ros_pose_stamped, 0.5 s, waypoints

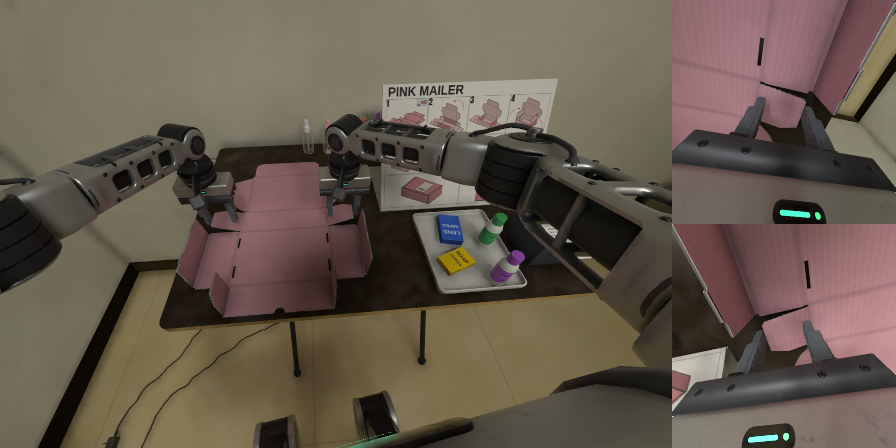R 548 -126 36, 0 0 -100, 13 99 0, 51. L 585 172 36, 0 0 -100, 12 99 0, 51. Base. Head -12 50. Camera 115 -16 512, 63 -13 -77, -21 -98 0
right_pose: {position: {x: 0.5484, y: -0.1258, z: 0.0358}, orientation: {x: 0.063, y: 0.998, z: 0.002, w: 0.000}}
right_gripper: {position: 0.0513}
left_pose: {position: {x: 0.5852, y: 0.1721, z: 0.0356}, orientation: {x: 0.061, y: 0.998, z: -0.001, w: 0.001}}
left_gripper: {position: 0.0513}
base: {forward: 0.0000, left: 0.0000, turn_left: 0.000}
head: {pan: -0.210, tilt: 0.872}

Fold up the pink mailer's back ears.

right_pose: {position: {x: 0.5458, y: -0.1403, z: 0.0243}, orientation: {x: 0.062, y: 0.996, z: 0.058, w: 0.003}}
right_gripper: {position: 0.0501}
left_pose: {position: {x: 0.5867, y: 0.1859, z: 0.0239}, orientation: {x: 0.064, y: 0.996, z: -0.061, w: -0.005}}
left_gripper: {position: 0.0503}
